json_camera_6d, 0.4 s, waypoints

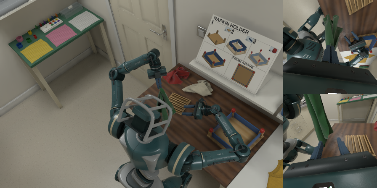R 286 108 1707, -84 3 54, 32 -78 54, 46. L 111 -45 1591, 19 87 45, 98 -21 -1, 2. Base. Camera 2369, -14 -61 -78
{"right": {"position": [0.286, 0.108, 1.707], "rotation": [-0.431, -0.629, -0.647, 0.320, -0.777, 0.542], "gripper": 0.046}, "left": {"position": [0.111, -0.045, 1.591], "rotation": [-0.083, -0.441, 0.893, 0.978, -0.210, -0.013], "gripper": 0.002}, "base": [0.000, 0.000, 0.000]}

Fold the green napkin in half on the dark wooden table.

{"right": {"position": [0.286, 0.108, 1.706], "rotation": [-0.433, -0.630, -0.645, 0.321, -0.776, 0.543], "gripper": 0.046}, "left": {"position": [0.111, -0.045, 1.591], "rotation": [-0.083, -0.441, 0.894, 0.977, -0.212, -0.013], "gripper": 0.003}, "base": [0.000, 0.000, 0.000]}
